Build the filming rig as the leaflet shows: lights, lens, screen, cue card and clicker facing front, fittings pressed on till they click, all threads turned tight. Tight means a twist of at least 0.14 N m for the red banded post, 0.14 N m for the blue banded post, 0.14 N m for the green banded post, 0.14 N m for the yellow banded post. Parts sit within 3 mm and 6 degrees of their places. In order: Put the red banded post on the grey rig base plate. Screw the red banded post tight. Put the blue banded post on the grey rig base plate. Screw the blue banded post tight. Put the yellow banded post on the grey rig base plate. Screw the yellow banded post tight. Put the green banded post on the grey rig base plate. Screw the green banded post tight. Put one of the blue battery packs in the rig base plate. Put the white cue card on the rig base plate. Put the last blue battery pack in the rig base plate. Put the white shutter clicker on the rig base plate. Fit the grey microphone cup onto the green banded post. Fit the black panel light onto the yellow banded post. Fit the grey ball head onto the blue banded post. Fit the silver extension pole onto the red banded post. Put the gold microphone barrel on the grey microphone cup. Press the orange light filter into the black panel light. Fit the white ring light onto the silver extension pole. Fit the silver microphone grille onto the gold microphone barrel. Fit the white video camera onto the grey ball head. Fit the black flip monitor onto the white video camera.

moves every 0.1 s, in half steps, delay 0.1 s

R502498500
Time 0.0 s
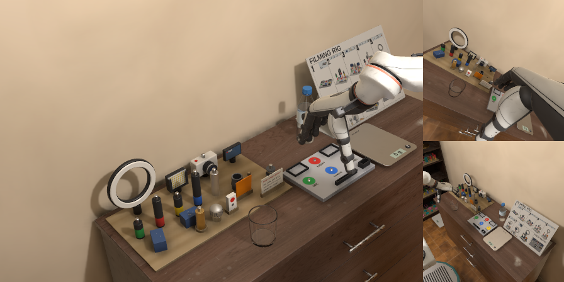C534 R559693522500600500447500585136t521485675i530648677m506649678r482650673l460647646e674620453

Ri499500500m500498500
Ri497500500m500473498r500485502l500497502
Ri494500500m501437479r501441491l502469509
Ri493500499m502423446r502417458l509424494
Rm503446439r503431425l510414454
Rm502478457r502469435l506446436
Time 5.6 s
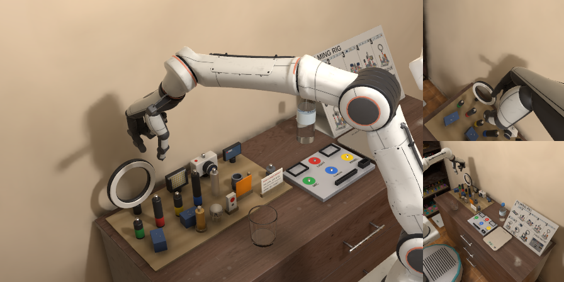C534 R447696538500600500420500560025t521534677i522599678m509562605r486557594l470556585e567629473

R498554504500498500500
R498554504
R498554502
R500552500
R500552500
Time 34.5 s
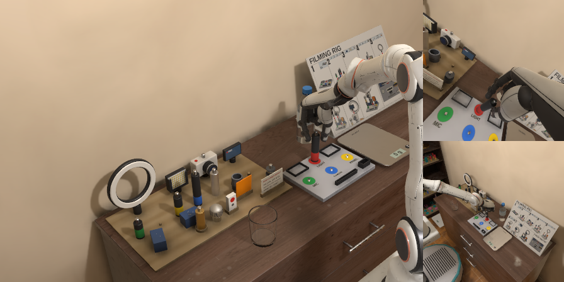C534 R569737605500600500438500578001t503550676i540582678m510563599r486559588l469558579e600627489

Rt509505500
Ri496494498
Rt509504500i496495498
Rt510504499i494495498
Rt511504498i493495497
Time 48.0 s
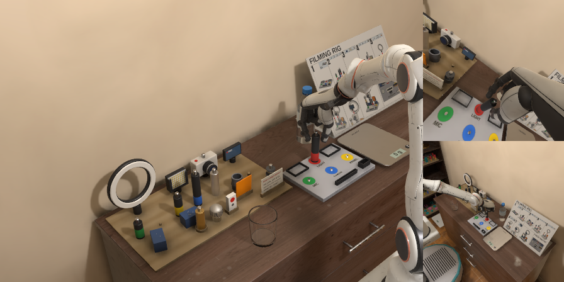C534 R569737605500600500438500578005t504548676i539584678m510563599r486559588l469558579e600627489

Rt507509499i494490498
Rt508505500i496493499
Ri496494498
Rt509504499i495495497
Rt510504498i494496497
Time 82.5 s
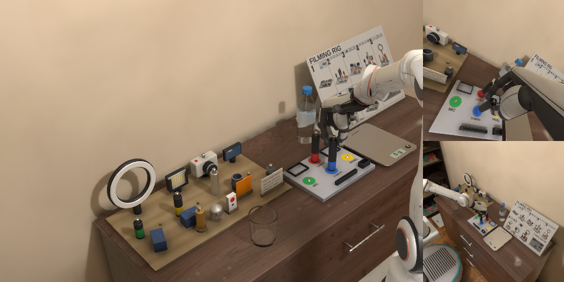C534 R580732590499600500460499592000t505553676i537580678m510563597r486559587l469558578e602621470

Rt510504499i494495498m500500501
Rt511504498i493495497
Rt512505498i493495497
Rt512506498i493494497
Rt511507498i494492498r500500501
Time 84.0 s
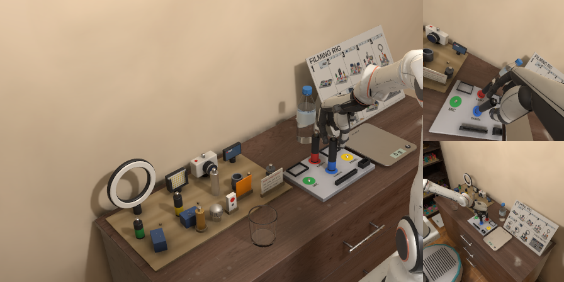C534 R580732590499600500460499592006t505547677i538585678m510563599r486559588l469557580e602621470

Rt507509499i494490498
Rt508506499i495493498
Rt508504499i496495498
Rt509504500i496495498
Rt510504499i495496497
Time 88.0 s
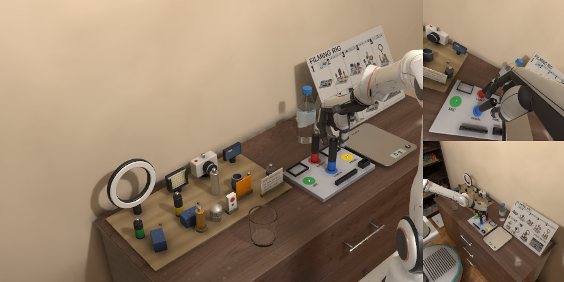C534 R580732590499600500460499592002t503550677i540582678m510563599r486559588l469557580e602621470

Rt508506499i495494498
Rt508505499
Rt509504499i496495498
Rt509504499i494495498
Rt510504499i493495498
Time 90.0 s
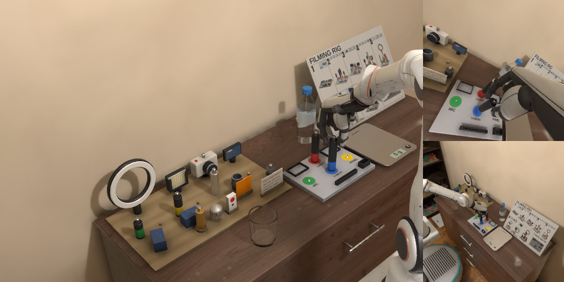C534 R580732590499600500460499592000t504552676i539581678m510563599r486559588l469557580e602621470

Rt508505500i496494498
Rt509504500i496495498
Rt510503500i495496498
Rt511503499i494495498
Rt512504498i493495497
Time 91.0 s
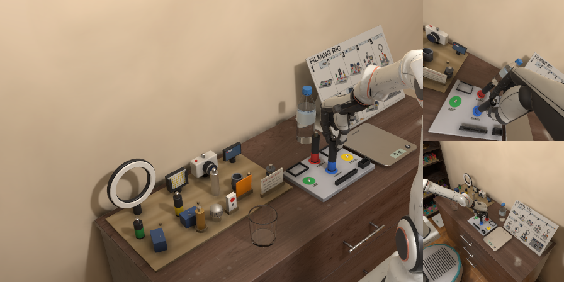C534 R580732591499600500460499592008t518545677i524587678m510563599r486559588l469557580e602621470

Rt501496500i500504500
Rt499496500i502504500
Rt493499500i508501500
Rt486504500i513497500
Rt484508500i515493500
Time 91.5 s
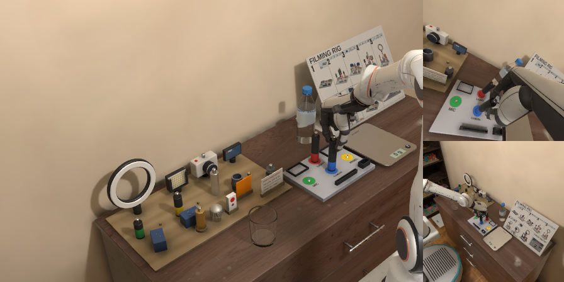C534 R580732590499600500460499592014t518541677i525591678m510563599r486559588l469557580e602621470

Rt489509500i510492500
Rt498509499i503492499
Rt505509499i497491498
Rt508509499i495490498
Rt508505500i496494499
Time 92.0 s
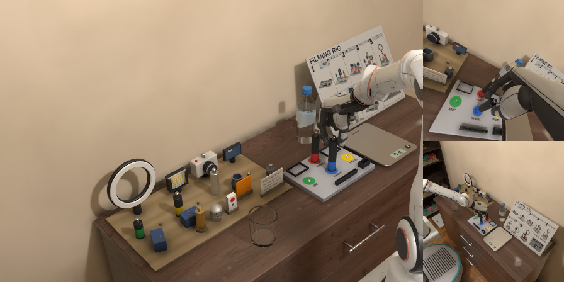C534 R580732590499600500460500592000t505553676i539580678m510563599r486559588l469557580e602621470

Rt508504500i496495498
Rt509504499i495495497
Rt510504498i494496497
Rt511504498i493495497
Rt512505498i493495497
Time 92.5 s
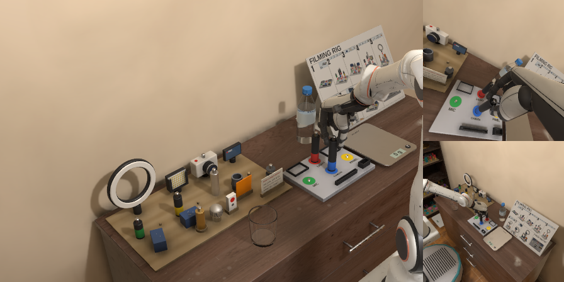C534 R580732590499600500460499592002t508550676i534583678m510563599r486559588l469557580e602621470

Rt512506498i493494497
Rt511507498i494492498
R500498498t509508498
Rt504499500i497500500
Rt502496500i499504500
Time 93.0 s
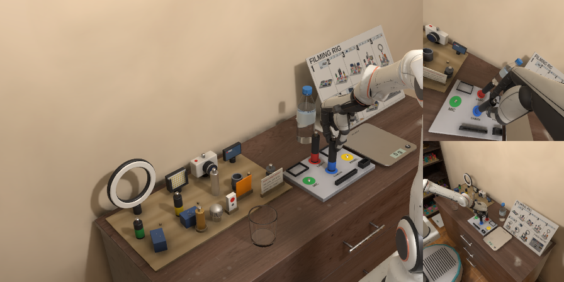C534 R580732591499600500460499592009t519545677i523587678m510563599r486559588l469557580e602621470

hold
Rt496498500i505502500
Rt488502500i511499500
Rt483506500i515494500
Rt485509499i513492499
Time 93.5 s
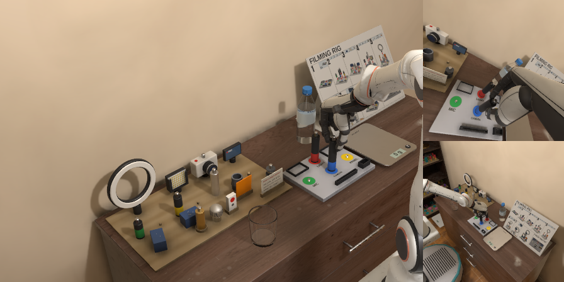C534 R580732590499600500460499592014t516542677i528590678m510563599r486559588l469557580e602621470

Rt494509499i506492499
Rt503509499i499492498
Rt508509499i495491498
Rt508506500i495493499
Rt508504500i496494499
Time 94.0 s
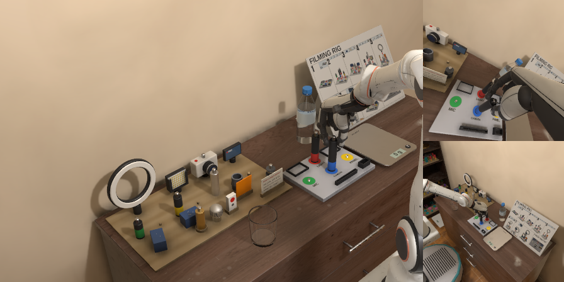C534 R580732590499600500460499592000t505553676i538580677m510563599r486559588l469557580e602621470

Ri496495498
Rt510504499i495495497
Rt511504498i494496497
Rt512504498i493495497
Rt512505498i492494497
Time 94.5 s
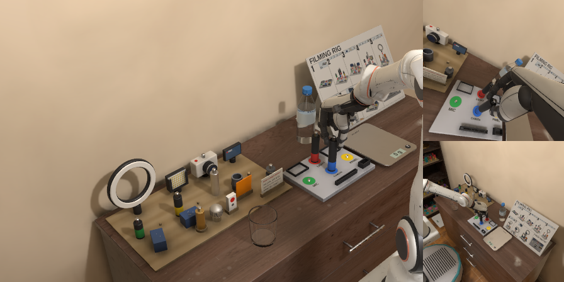C534 R580732590499600500460499592003t509549676i533583678m510563599r486559588l469557580e602621470

Rt512507498i493493497
Rt510508498i495492498
Rt505500500i497500500
Rt503498500i499502500
Rt502496500i500504500
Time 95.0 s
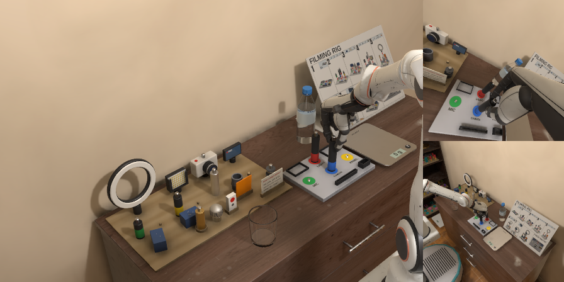C534 R580732591499600500460499592009t520545677i522587678m510563599r486559588l469557580e602621470

Rt498497500i502503500
Rt491500500i509500500
Rt485505500i514496500
Rt484508500i515492500
Rt491509499i509492499
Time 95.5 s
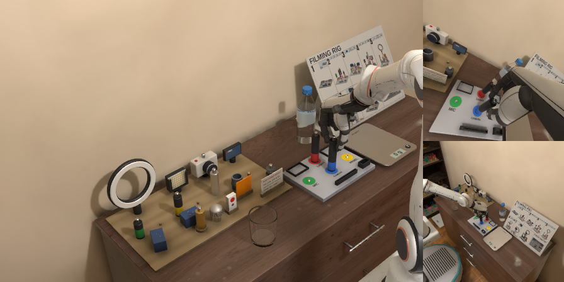C534 R580732590499600500460500592012t512543677i531589678m510563599r486559588l469557580e602621470

Rt499509499i501492499
Rt506509499i496491498
Rt507509499i494491498
Rt508505500i496494498
Rt508504500i496495498
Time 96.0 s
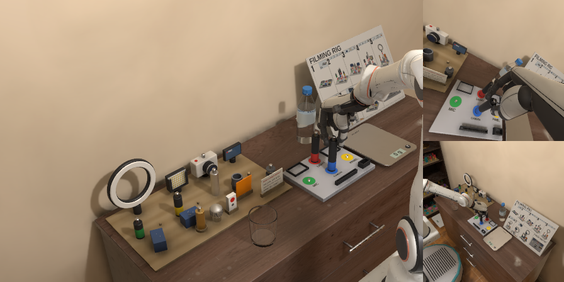C534 R580732590499600500460499592000t505553676i538580678m510563599r486559588l469557580e602621470

Rt509504499i495495498
Rt511504499i494496498
Rt512504498i493495497
Rt512505498i493495497
Rt512507498i493493497
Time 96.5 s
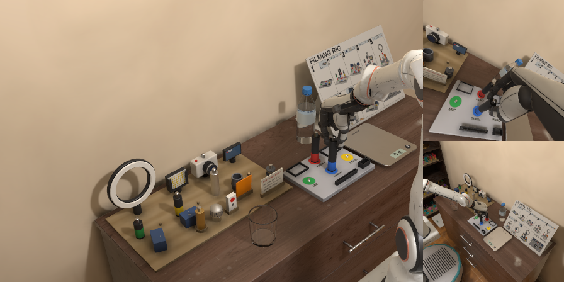C534 R580732590499600500460499592004t510548677i532584678m510563599r486559588l469557580e602621470

R500500498t511508498i495492498
Ri497492498
Rt504499499i498501499
Rt502496499i499504499
Rt500496500i500504500
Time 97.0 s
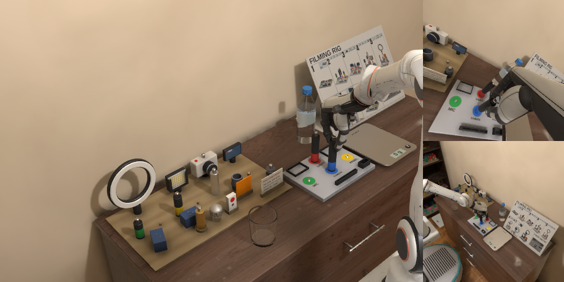C534 R580733591499600500460499592009t520545677i523587678m510563599r486559588l469557580e602621470

Rt494498500i506502500
Rt487503500i512498500
Rt483508500i515493500
Rt488509500i512491500
Rt496509500i505492500
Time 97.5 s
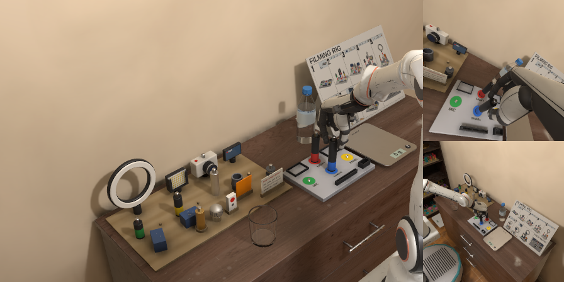C534 R580733590499600500460500592010t508544677i535588678m510563599r486559588l469557580e602621470

Rt504509499i498491498
Rt507509499i494491498
Rt508505500
Ri496495499
Rt509504499i496495498
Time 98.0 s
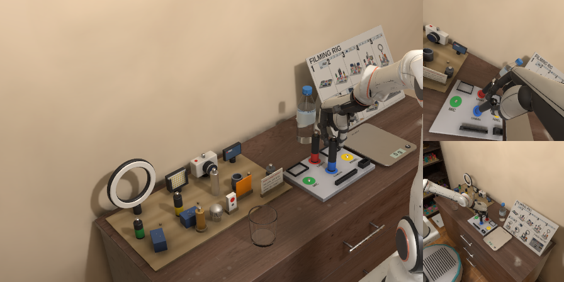C534 R580733590499600500460499592000t505552677i537580678m510563599r486559588l469557580e602621470

Rt510504498i495496497
Rt511504498i493496497
Rt512505498i493495497
Rt512506498i493494497
Rt511508498i494493498
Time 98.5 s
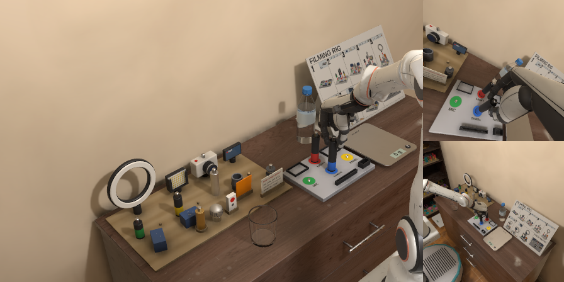C534 R580733591499600500460499592006t512547677i530585678m510563599r486559588l469557580e602621470

Rt509509498i495492498
Rt504500500i496500500
Rt502497499i498503499
Rt501496499i500504499
Rt497498500i504503500
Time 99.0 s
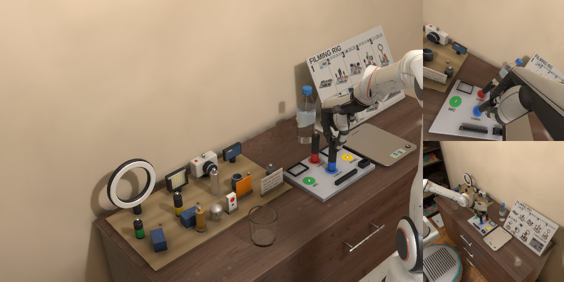C534 R580733591499600500460499592011t520543677i522588678m510563599r486559588l469557580e602621470

Rt490501500i510500500
Rt485506500i515495500
Rt485509500i514492500
Rt492508500i507492500
Rt501509500i500492499
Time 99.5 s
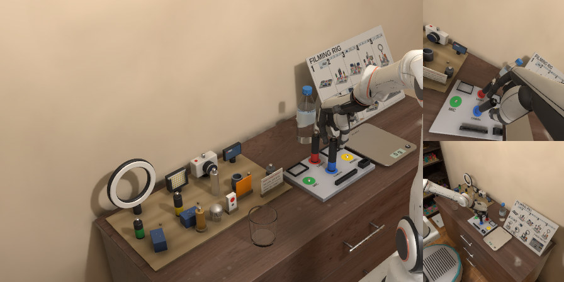C534 R580733590499600500460499592007t506546677i538586678m510563599r486559588l469557580e602621470

Rt506509499i495491498
Rt507508499i495491498
Rt508505500i496494499
Rt508504499i496495498
Rt510504499i495496498
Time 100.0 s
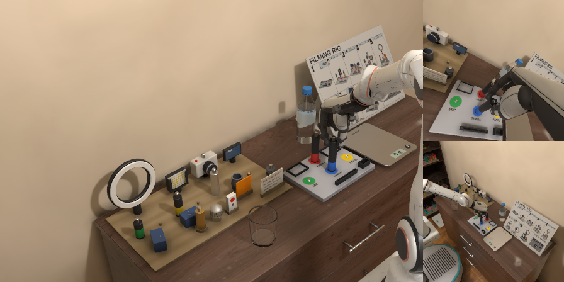C534 R580733590499600500460499592000t505552677i537580678m510563599r486559588l469557580e602621470

Rt511504498i494496497
Rt512505498i493495497
Rt512506498i493495497
Rt512507498i494493498
Rt510508498i495492498
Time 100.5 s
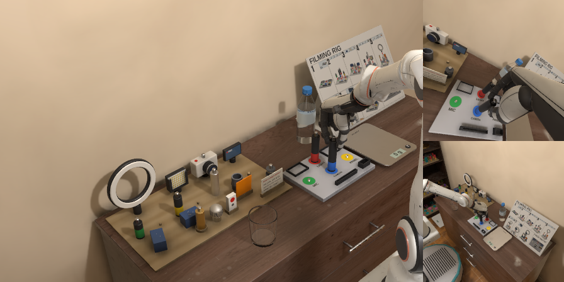C534 R580733591499600500460499592007t513546677i528586678m510563599r486559588l469557580e602621470

Rt508509498
Rt503498499i498502499
Rt502496499i500504499
Rt499496499i501504499
Rt492499500i507501500
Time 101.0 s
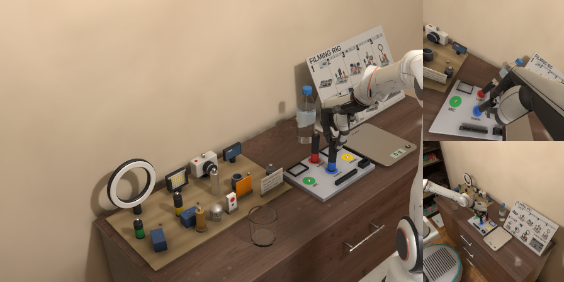C534 R580733590499600500460499592012t521543676i522589678m510563599r486559588l469557580e602621470

Rt486504500i513497500
Rt484508500i515493500
Rt489509500i510492500
Rt498509500i503492500
Rt505509500i497491499
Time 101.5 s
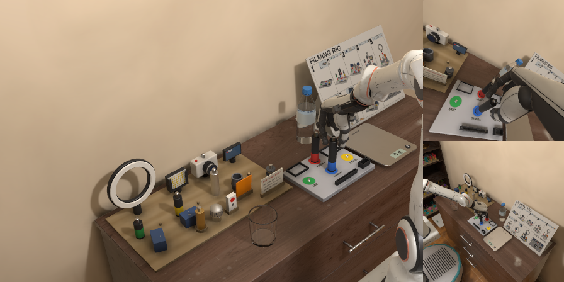C534 R580733590499600500460499592005t503548676i539584678m510563599r486559588l469557580e602621470

Rt508509499i495491498
Rt508505500i496494498
Ri496495498
Rt509504499i495495498
Rt510504499i494496498
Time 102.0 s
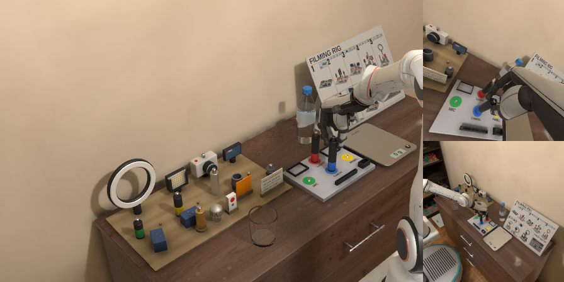C534 R580733590499600500460499592000t506552677i537580678m510563599r486559588l469557580e602621470

Rt512504498i493496497
Rt512505498i493495497
Rt512506498i493494497
Rt511508498i494492498
Rt509509498
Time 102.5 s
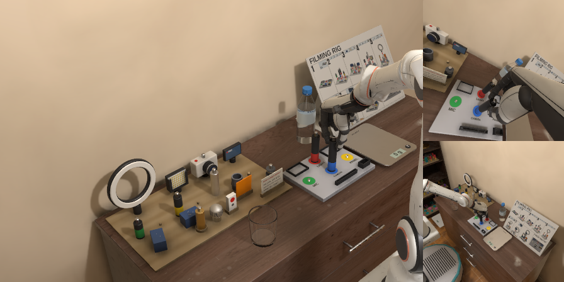C534 R580733591499600500460499592007t515546677i527586678m510563599r486559588l469557580e602621470

Rt504499500i498501500
Rt502496499i499504499
Rt501496499i500504499
R500500498t496498500i505502500
Rt488502500i511499500
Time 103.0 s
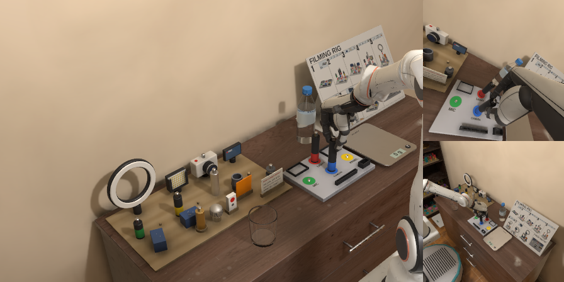C534 R580733590499600500460499592013t521542676i522590678m510563599r486559588l469557580e602621470

Rt484507500i515494500
Rt486509500i513492500
Rt494509500i506492500
Rt502509500i499491499
Rt507509499i495490498
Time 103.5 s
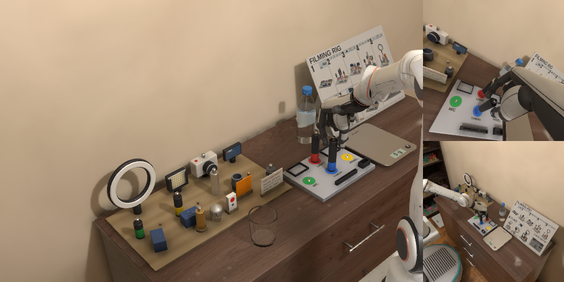C534 R580733590499600500460499592002t503550677i540583678m510563599r486559588l469557580e602621470

Rt508506499i495493498
Rt508504499
Rt508504499i495495498
Rt510504499i495496498
Rt511504499i493496498
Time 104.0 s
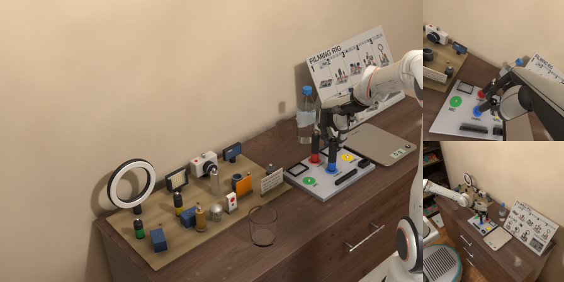C534 R580733590499600500460499592000t506551676i536580678m510563599r486559588l469557580e602621470

Rt512505498i493495497
Rt512506498i493494497
Rt511508498i494493497
Rt509509497i495492497
Rt505500500i496500500
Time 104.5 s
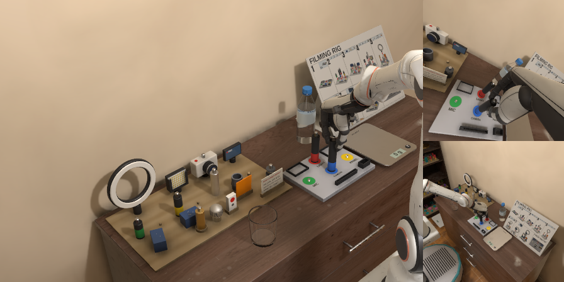C534 R580733591499600500460499592008t516545677i526586678m510563599r486559588l469557580e602621470

Rt503498500i499502500
Rt502496500i500504500
Rt498497499i503503499
Rt491500499i509500499
Rt485505500i514496500
